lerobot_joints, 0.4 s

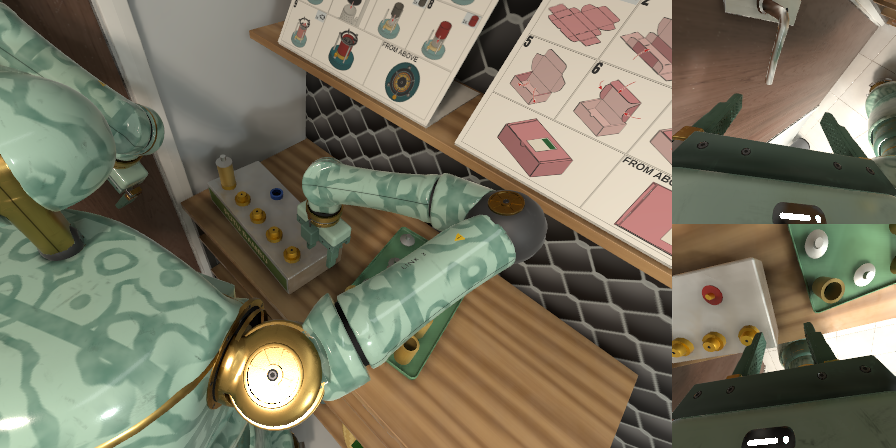R joints 124 44 -119 128 121 -84 131, 388 -181 155, 0 0 -100, -48 -88 0, 54. L joints 159 20 -131 138 156 -108 103, 310 251 283, 2 67 -74, -25 -72 -65, 110. Torso joints 290. Base. Camera -32 -308 772, 63 15 -76, 32 -94 8
{"right_j1.pos": 123.9, "right_j2.pos": 44.3, "right_j3.pos": -119.4, "right_j4.pos": 127.9, "right_j5.pos": 121.5, "right_j6.pos": -83.5, "right_j7.pos": 130.6, "right_grip.pos": 49, "left_j1.pos": 159.0, "left_j2.pos": 20.5, "left_j3.pos": -131.4, "left_j4.pos": 138.1, "left_j5.pos": 155.7, "left_j6.pos": -108.2, "left_j7.pos": 103.3, "left_grip.pos": 100, "t1.pos": 290.3, "forward.pos": 0.0, "left.pos": 0.0, "turn_left.pos": 0.0}

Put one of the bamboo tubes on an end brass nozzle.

{"right_j1.pos": 121.4, "right_j2.pos": 62.2, "right_j3.pos": -122.3, "right_j4.pos": 132.7, "right_j5.pos": 115.4, "right_j6.pos": -88.3, "right_j7.pos": 109.3, "right_grip.pos": 49, "left_j1.pos": 159.0, "left_j2.pos": 20.5, "left_j3.pos": -131.5, "left_j4.pos": 138.1, "left_j5.pos": 155.7, "left_j6.pos": -108.3, "left_j7.pos": 103.3, "left_grip.pos": 100, "t1.pos": 290.2, "forward.pos": 0.0, "left.pos": 0.1, "turn_left.pos": 0.0}
